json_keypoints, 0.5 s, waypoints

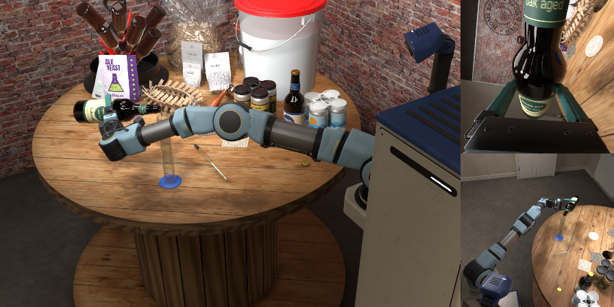R 633 -875 254, -27 -96 -6, -9 9 -99, 73. Camera 1017 716 1136, -37 -74 -56, -88 47 -4
{"arm": {"points": [665.5, -760.0, 260.4, 637.3, -879.2, 299.5, 628.5, -871.4, 207.7]}}

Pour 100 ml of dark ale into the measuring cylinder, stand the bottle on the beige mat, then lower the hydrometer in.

{"arm": {"points": [665.6, -759.6, 263.2, 636.4, -877.7, 299.5, 629.6, -872.3, 217.1]}}
